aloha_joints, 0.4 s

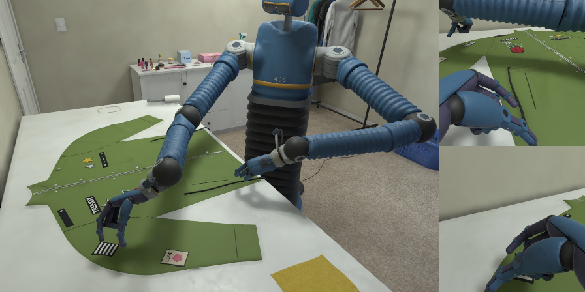R joints 69 12 -46 44 -6 -72 129, 1130 -283 75, 71 3 -70, 5 -100 1, 32, tips 16 8 144, 15 74 142, 6 35 80, -8 31 70. L joints 73 41 -84 104 100 -38 23, 648 -30 60, -44 -51 -74, -76 65 0, 31, tips 16 -8 144, 15 -74 142, 6 -35 81, -8 -31 71. Torso joints 332. Camera 1633 191 682, -85 -28 -45, -32 95 1
[1.276, 0.709, -1.459, 1.811, 1.740, -0.656, 0.398, 0.27, 0.016, -0.008, 0.144, 0.015, -0.074, 0.142, 0.006, -0.035, 0.081, -0.008, -0.031, 0.071, 1.196, 0.212, -0.805, 0.774, -0.099, -1.263, 2.255, 0.27, 0.016, 0.008, 0.144, 0.015, 0.074, 0.142, 0.006, 0.035, 0.080, -0.008, 0.031, 0.070, 0.332]

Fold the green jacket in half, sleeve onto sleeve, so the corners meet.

[1.255, 0.705, -1.463, 1.802, 1.729, -0.643, 0.386, 0.25, 0.015, -0.009, 0.144, 0.015, -0.074, 0.142, 0.006, -0.034, 0.080, -0.008, -0.031, 0.071, 1.224, 0.148, -0.824, 0.615, -0.117, -1.177, 2.294, 0.26, 0.014, 0.008, 0.144, 0.015, 0.074, 0.142, 0.006, 0.034, 0.081, -0.008, 0.031, 0.070, 0.331]
